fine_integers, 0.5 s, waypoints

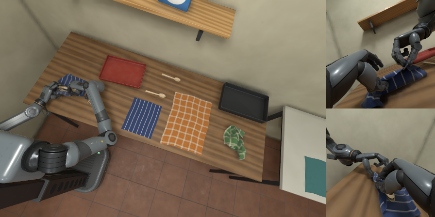R 472 21 66, -35 49 -80, 26 87 42, 0, tips 17 41 122, 24 54 123, 6 52 123, -14 43 56. L 482 104 60, 72 -31 -62, -66 -5 -75, 46, tips 17 -15 123, 26 -78 125, 6 -78 125, -13 -41 66. Base. Camera 139 -585 1146, 35 -2 -94, 24 -96 11
47232,2072,6649,-2330,-26350,-6643,0,1736,4097,12157,2415,5406,12323,560,5198,12290,-1354,4256,5626,48235,10361,6020,-17068,18777,-11260,4622,1688,-1524,12314,2637,-7792,12451,560,-7799,12482,-1313,-4050,6639,0,0,0

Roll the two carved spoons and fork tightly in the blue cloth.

47225,2017,6618,-2317,-26464,-6630,0,1835,4929,11835,2414,4890,12125,560,4872,12133,-1343,4260,5619,48320,11131,6097,-16811,18915,-11328,4623,1696,-1502,12315,2587,-7762,12447,560,-7805,12478,-1326,-4021,6599,40,0,0
